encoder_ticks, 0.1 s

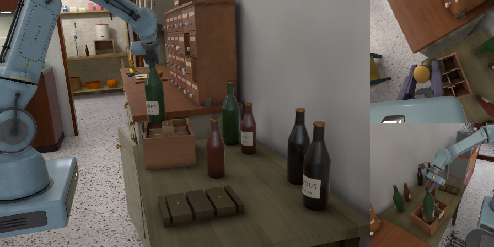R joints -28 20 7 99 36 39 99, 502 385 367, 22 66 -72, 95 -32 -1, 27. Torso joints 505. Base. Camera 347 -888 467, 19 94 -27, 98 -21 -6
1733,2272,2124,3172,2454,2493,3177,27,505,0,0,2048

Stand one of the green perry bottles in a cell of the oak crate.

1758,2279,2154,3189,2468,2471,3165,1,506,0,0,2048
